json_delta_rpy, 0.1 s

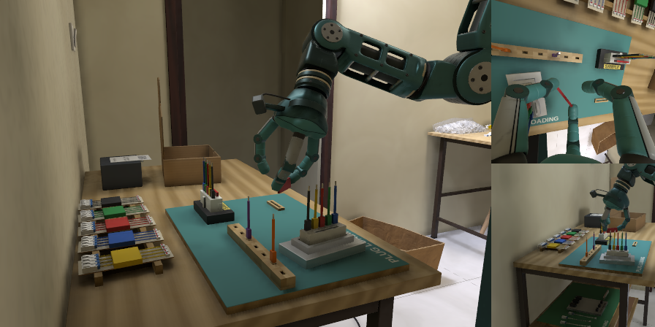R 480 -131 136, 25 -30 -92, -41 -89 18, 46, tips 0 -34 152, 22 12 150, -30 18 152. Base. Camera 779 470 302, -36 -91 -21, -93 37 -1

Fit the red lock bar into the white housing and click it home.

{"arm": {"position": {"x": 3.7, "y": 12.8, "z": 5.9}, "rotation": {"roll": -0.1, "pitch": 0.0, "yaw": -3.8}, "grip": 0.21}}
